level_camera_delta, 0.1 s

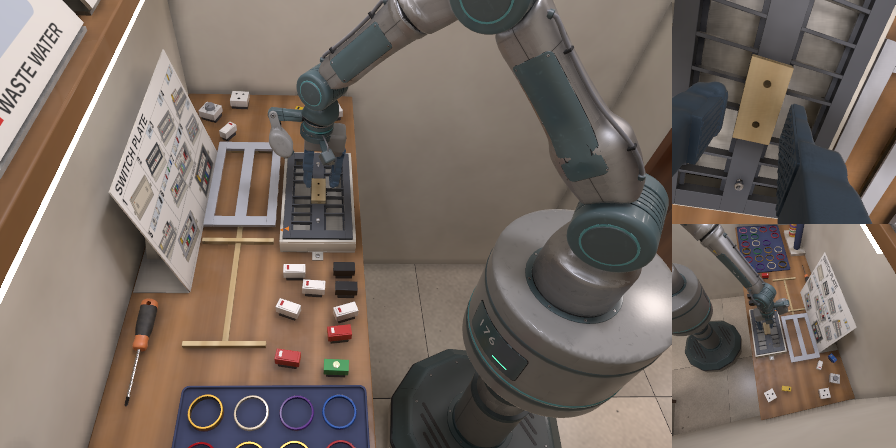R -26 796 804, -9 100 0, -100 -9 -3, 41. Base. Camera 1731, 3 76 65, 100 -4 0

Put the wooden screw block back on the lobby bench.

R500501500500500500500 B500500500
